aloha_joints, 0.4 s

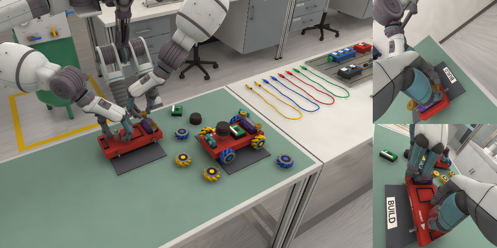R joints 88 79 -80 124 78 -41 -5, 563 -282 77, 0 0 -100, 65 76 0, 37, tips 21 29 154, 33 86 155, 10 87 155. L joints 141 10 -136 114 -32 7 128, 517 -158 104, -1 -4 -100, 10 99 -5, 15, tips 25 -38 153, 33 -71 153, 9 -75 154. Torso joints 452. Base. Camera 1369 -455 780, -67 38 -64, 50 86 -1
[2.464, 0.180, -2.382, 1.993, -0.561, 0.114, 2.237, 0.12, 0.025, -0.038, 0.153, 0.033, -0.071, 0.153, 0.009, -0.075, 0.154, 1.529, 1.371, -1.405, 2.162, 1.366, -0.721, -0.083, 0.31, 0.021, 0.029, 0.154, 0.033, 0.086, 0.155, 0.010, 0.087, 0.155, 0.452, 0.000, 0.000, 0.000]

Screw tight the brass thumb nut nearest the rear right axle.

[2.199, 0.234, -2.073, 1.725, -0.664, 0.853, 1.680, 0.00, 0.023, -0.069, 0.142, 0.031, -0.060, 0.148, 0.008, -0.062, 0.148, 1.517, 1.365, -1.415, 2.153, 1.351, -0.707, -0.084, 0.37, 0.021, 0.025, 0.154, 0.034, 0.093, 0.156, 0.010, 0.088, 0.155, 0.452, 0.000, 0.000, 0.000]
